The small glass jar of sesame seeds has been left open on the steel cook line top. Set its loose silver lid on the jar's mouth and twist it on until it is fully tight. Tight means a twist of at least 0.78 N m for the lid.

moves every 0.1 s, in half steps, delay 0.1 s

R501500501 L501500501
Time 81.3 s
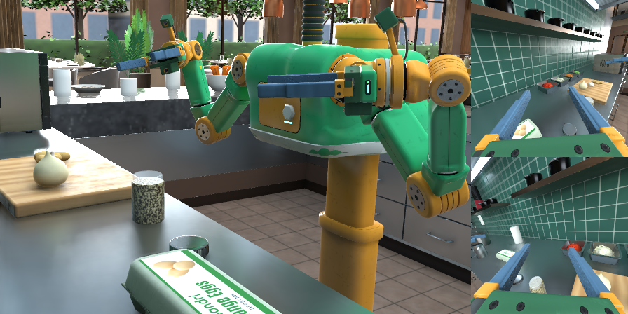C513 R447516540459507409413528542080e489560590 L509518436403507522522495598080e578557447

Le489504498
Le472508495
Le457510493
Le453508492
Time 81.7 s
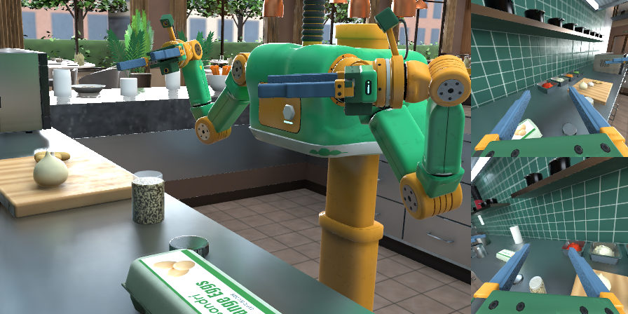C513 R447516540459508409414528542080e489560590 L509518436403507522521495598080e576558446

R503504500 L499504504500500497500e461504491
R506512497501496501500 L493512507500500489500e484496491
R508526491504494504500 L488526513502498474500
R514548485509490505500 L479544519504494457500
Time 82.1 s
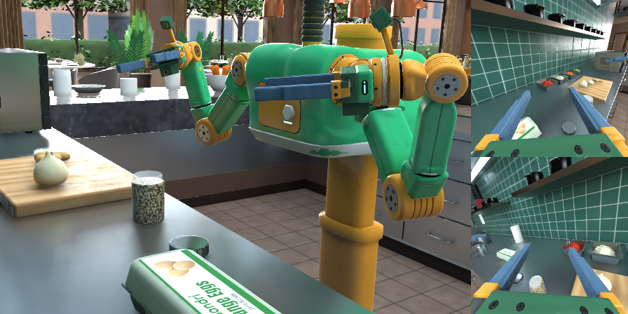C513 R448518539460508409413527540080e489560589 L508519437403512521521494598080e569559445

R518564481512486505500 L471558525506490443500
R518574478514484505500 L466568531508488436500
R518572478514484505500 L467568532506486438500
R516562482513488504500 L474560528507486449500e513422463
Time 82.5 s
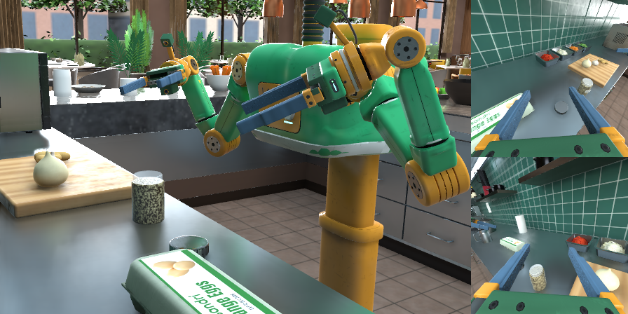C513 R451532535469514406408520534080e495566584 L501532443415549516509483598080e574550438

R514552485510490504500 L478552526507488457500e502428469
R514546488509490503500e525508496 L481548526507488463500e486434474
R514548485510490504500e530504506 L478552526509484464500e454462476
R514552485510490504500e527504503 L474556531511482464500e414498483
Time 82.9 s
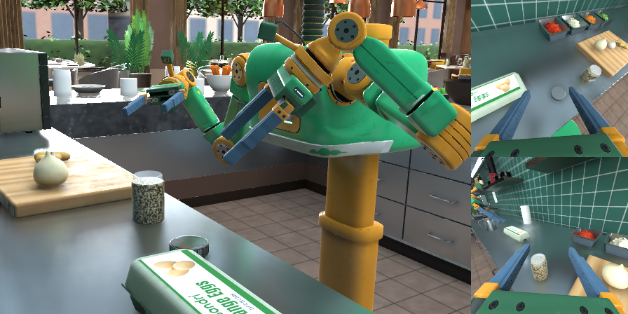C513 R454543531475519405405515528080e501569580 L497544448433574511492478597080e575534431

R515556484510488504500 L469560537510480463500e394512491
R515564481512486505500 L466570542510472457500e387502501
R516570477513486507500 L464580548510466452500e386492511
R519574474514486508500 L466584548507462449500e386482522
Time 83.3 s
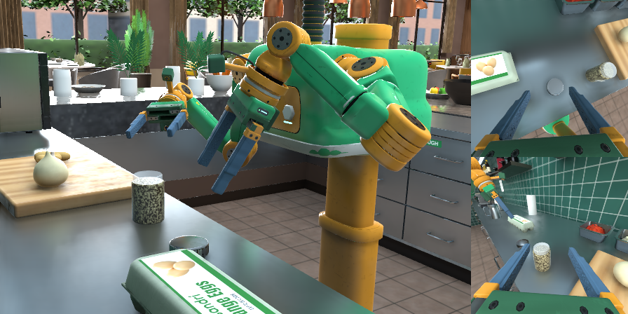C513 R457555527483524405402510520080e506571579 L490558455456589508468476592080e555534429

R520574472513484509500 L473580543501460449500e394478532
R516564474512486508500 L481570535498462455500e413478534
R512552476510488507500 L490558526497468462500e433480534
R508536480509492505500 L496540516498478473500e457488526
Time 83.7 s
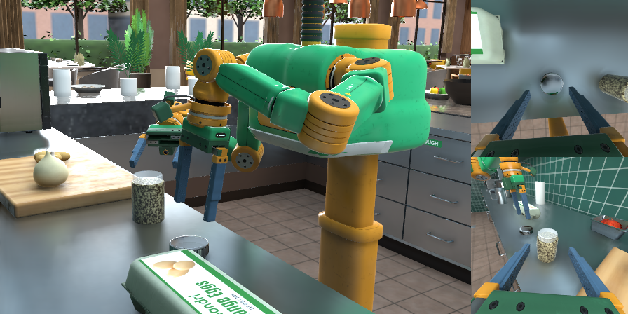C513 R460570521491531405401502510080e511573574 L484574463490599501439493579080e533530435

R507522487506494503500 L500522508498486485500e472492518
L502510504500492494500e488494508
Le500500500
hold
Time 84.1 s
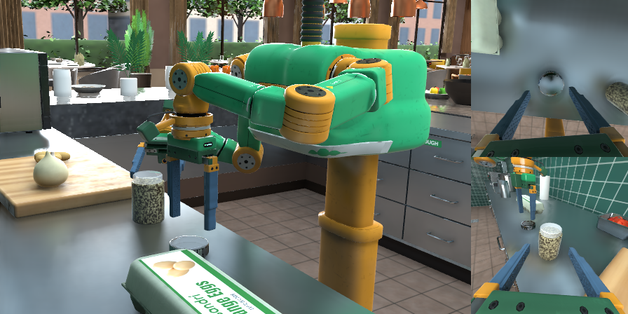C513 R460574519494534406400500507080e511573573 L484579464501600500431501573080e526528439

hold
R501500499
hold
R501504493 L501504501
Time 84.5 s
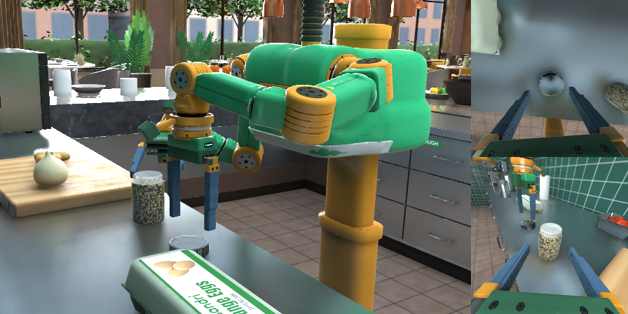C513 R460574518494534406400500507080e511573573 L483579464500600500431500573080e526528439

R501510479501500501500 L499514501
R497518459 L497526503
R495524441 L497536503
R496526434 L499540501
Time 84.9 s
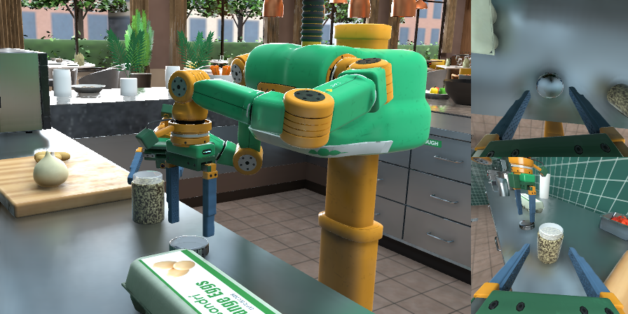C513 R460577512494534406400500506080e511574571 L483582465500600500431500573080e526529439

R496526436500502500500 L503538500
R497520448 L503532500
R500512465 L503522500
R501506482 L501512501
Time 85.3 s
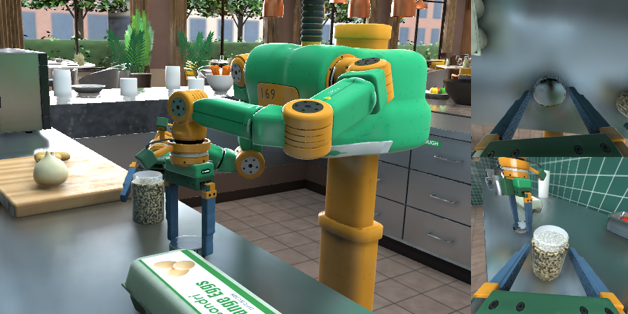C513 R459581500494534406400500507080e511575564 L483590464500600500431500573080e527533440

hold
hold
hold
R503500500500500500460 L503500500500500500460
R501502499500500500460 L503500500500500500460
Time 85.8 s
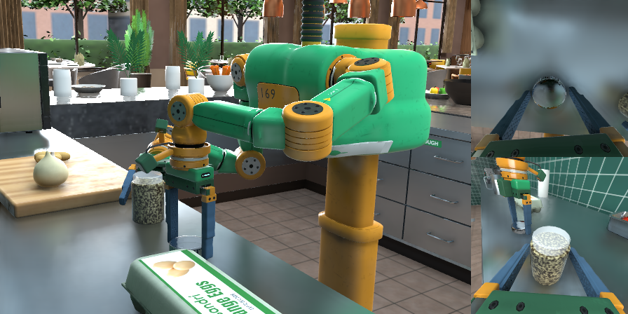C513 R459582498493535406400500507080e511575562 L483591465500600500431500573080e527534440

R501502499500500500460 L503500500500500500460
R501500499500500500490
R501500499500500500490
R501500499500500500490
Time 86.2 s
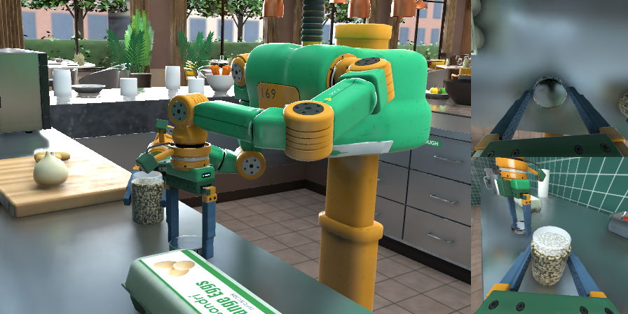C513 R459582498493535406400500507062e511575562 L483591465500600500431500573080e527534440

L501500501499500501460
L501500501499500501490
L501500501500500500490
L501500501500500500490
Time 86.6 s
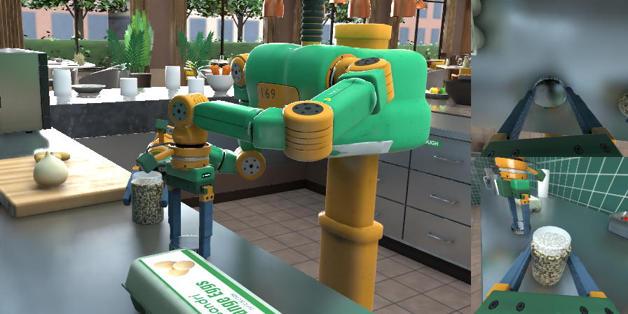C513 R459582498493534406400500507062e511575562 L483591465500600500431500573067e527534440

hold
L503500500
hold
hold
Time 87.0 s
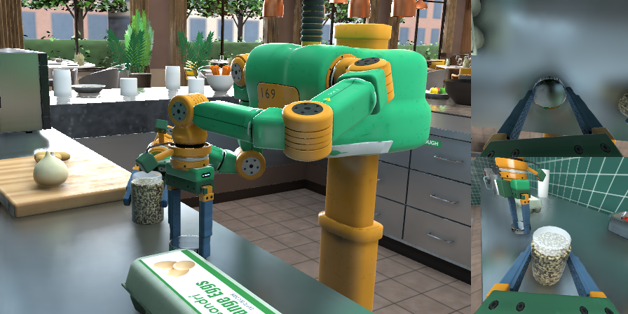C513 R459582498493535406400500507062e511575562 L483591465500600500431500573067e527534440

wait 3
R503500503
L504500501
R504500501
hold
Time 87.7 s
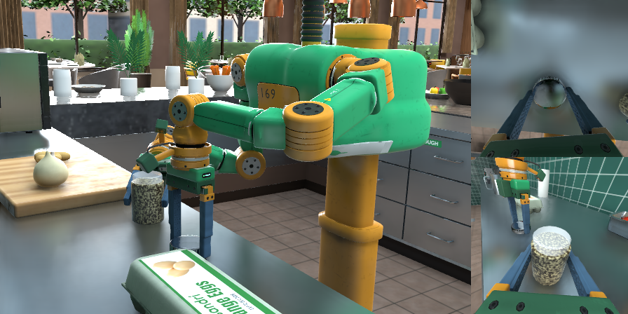C513 R459582498493535406400500507062e512575562 L483591465500600500431500573067e527534440

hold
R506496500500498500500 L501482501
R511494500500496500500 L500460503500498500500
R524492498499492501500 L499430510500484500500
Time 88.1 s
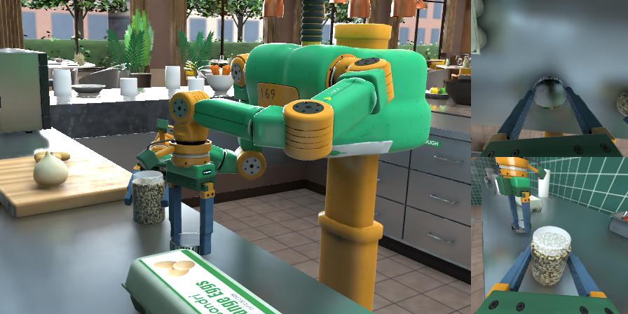C513 R459582498494535406400500506062e512575562 L483588465500600500431500573067e527534440

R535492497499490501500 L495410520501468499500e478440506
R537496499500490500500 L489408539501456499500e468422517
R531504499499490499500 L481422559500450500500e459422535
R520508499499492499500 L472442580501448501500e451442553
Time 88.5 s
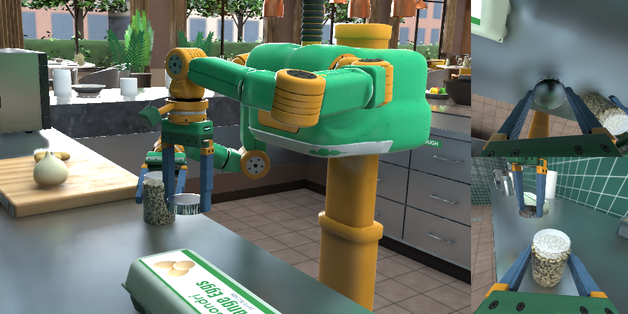C513 R466581497500534406400499500063e514575563 L481571470500600500416500554067e523522441

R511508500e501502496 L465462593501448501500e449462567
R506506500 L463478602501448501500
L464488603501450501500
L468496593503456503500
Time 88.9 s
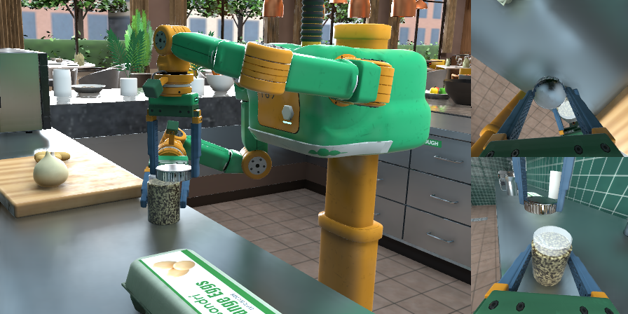C513 R468582497502534406400500498064e515575563 L473564489501600499402501520067e512513455

L474502577503462503500
R503500500 L484504553503474503500
R503500500501500501460 L490504531
R501500499501500501490 L495504514501496501500
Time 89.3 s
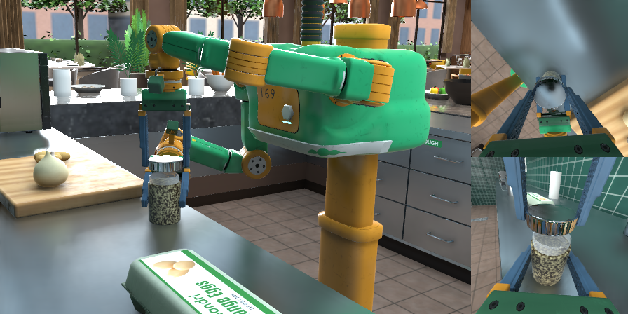C513 R468582497502534406400500497061e515575563 L468564503501600500400501497067e506512470

R501500499500500500490
R503500500500500500490
R503500500
hold
hold
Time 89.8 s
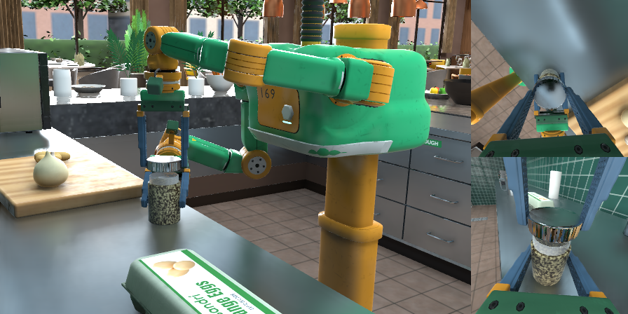C513 R468582497502534406400500497062e515575563 L467564504500600500400500496067e506512472

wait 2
L503502500
L503506500499500501500
L504510498
L504510498
L503510500
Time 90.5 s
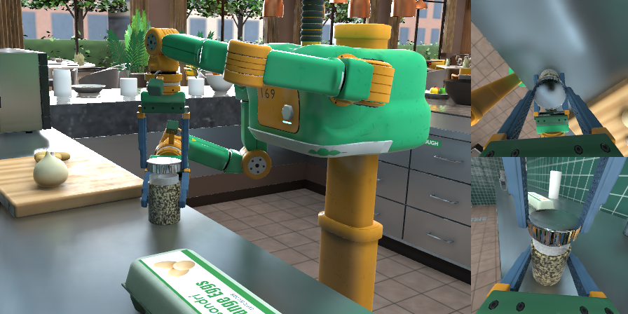C513 R468582497502534406400500497062e515575563 L467566504500600500400500496067e506512472

L503510500
L503512500
L503512500
L503512500
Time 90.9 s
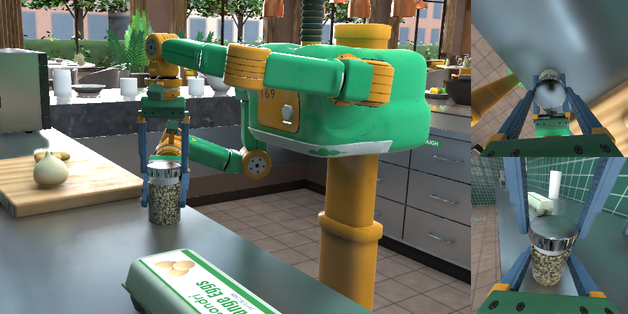C513 R468582497502534406400500497062e515575563 L467568505500600500400500496067e506514472

L504510498
L504510498
L503510500
L503500500
